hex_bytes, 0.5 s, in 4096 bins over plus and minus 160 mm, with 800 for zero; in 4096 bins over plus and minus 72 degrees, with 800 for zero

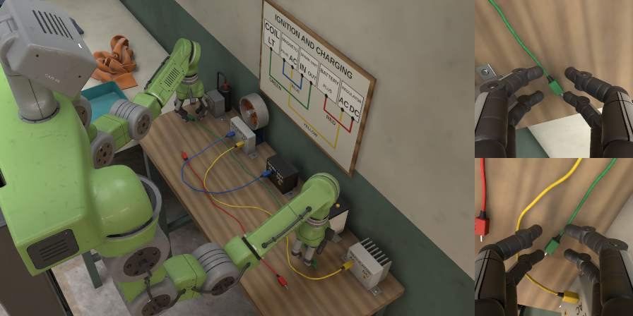R 196 1154 766, 0 100 0, 59 0 80, 26, tips 18 -21 147, 18 21 146, -18 21 146, -18 -21 147. L -153 1153 1327, 0 100 0, -98 0 -18, 25, tips 18 21 146, 18 -21 147, -18 -21 147, -18 21 147. Base. Camera 1189, 0 72 70, 100 0 0

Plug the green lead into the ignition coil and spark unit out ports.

7FB80C8028067FB9F4CAF8008008008008008008008008008008008007FC7FF8077FB800608CC0800800800800800800800800800800800800800800800
